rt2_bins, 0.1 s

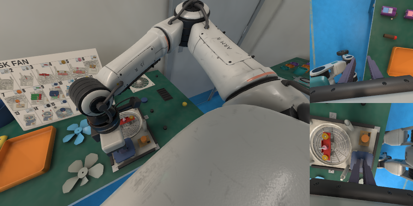R 321 -63 50, 0 0 -100, -96 27 0, 11. L 316 327 135, -1 0 -100, 100 1 -1, 40. Base. Head -42 46. Camera 130 -54 445, 52 -46 -72, -67 -74 0

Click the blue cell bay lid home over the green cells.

0 129 129 128 128 128 128 255 128 128 128 128 128 128 176 128 128 128 128 128
